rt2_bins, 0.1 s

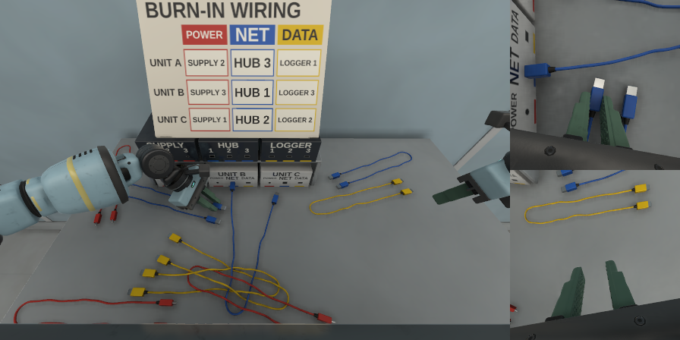R 410 -383 200, 29 10 -95, 34 -94 0, 28. L 503 119 23, 0 -52 -85, -94 29 -17, 14. Base. Head 0 48. Camera 165 0 546, 67 0 -74, 0 -100 0

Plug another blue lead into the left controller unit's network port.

0 128 128 128 128 128 128 190 128 128 135 128 128 132 254 128 128 128 128 128
